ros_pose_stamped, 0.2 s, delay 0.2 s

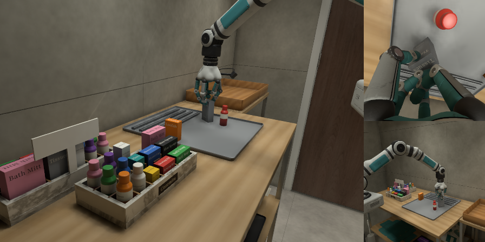R 627 -313 92, 0 0 -100, 70 71 0, 27, tips 0 -25 146, -21 7 91, 11 16 147, -11 16 148, 14 4 118. Base. Camera 377 707 354, 32 -89 -32, -94 -35 5
pose: {position: {x: 0.6272, y: -0.3128, z: 0.0924}, orientation: {x: -0.378, y: -0.926, z: -0.001, w: 0.001}}
gripper: {position: 0.0266}
thumb: {thumb_x: 0.0000, thumb_y: -0.0255, thumb_z: 0.1464}
index: {index_x: -0.0206, index_y: 0.0073, index_z: 0.0915}
middle: {middle_x: 0.0113, middle_y: 0.0158, middle_z: 0.1473}
ring: {ring_x: -0.0111, ring_y: 0.0155, ring_z: 0.1476}
little: {little_x: 0.0138, little_y: 0.0045, little_z: 0.1178}
base: {forward: 0.0000, left: 0.0000, turn_left: 0.000}

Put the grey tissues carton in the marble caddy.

pose: {position: {x: 0.6273, y: -0.3127, z: 0.1028}, orientation: {x: -0.378, y: -0.926, z: -0.001, w: 0.001}}
gripper: {position: 0.0102}
thumb: {thumb_x: 0.0000, thumb_y: -0.0155, thumb_z: 0.1424}
index: {index_x: -0.0206, index_y: 0.0061, index_z: 0.0937}
middle: {middle_x: 0.0083, middle_y: 0.0107, middle_z: 0.1442}
ring: {ring_x: -0.0085, ring_y: 0.0105, ring_z: 0.1449}
little: {little_x: 0.0169, little_y: 0.0054, little_z: 0.1136}
